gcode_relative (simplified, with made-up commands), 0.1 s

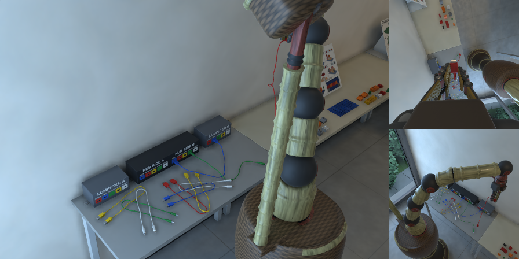R 521 -396 681, 0 -1 -100, -99 13 -1, 19. Base. Camera -592 879 1423, 65 -46 -61, -57 -82 3

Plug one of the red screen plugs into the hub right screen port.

G91 G1 X0.0 Y0.0 Z0.0 A0.0 B0.0 C0.0 S9.3
